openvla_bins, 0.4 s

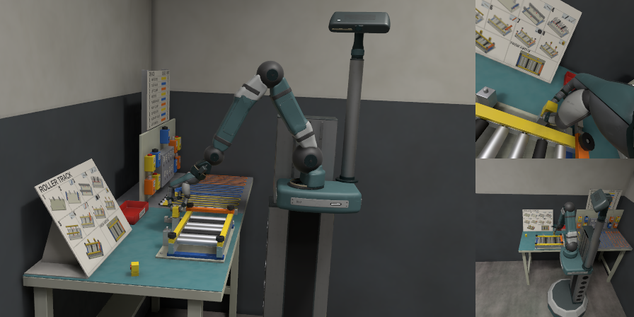R -224 181 1802, -12 99 -10, -96 -9 26, 11, tips 17 29 124, 16 64 125, 7 45 63. Base. Camera 628, 4 -98 -19

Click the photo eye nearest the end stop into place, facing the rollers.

128 128 128 128 128 128 0 128 128 128 128 128 128 128 128 128 128 128 128
